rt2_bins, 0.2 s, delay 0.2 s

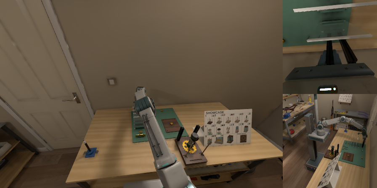R 805 90 148, 28 2 -96, -4 100 1, 20. Base. Camera 12 142 811, 83 -7 -55, -9 -100 0

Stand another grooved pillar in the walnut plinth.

0 128 128 152 128 128 128 235 128 128 128
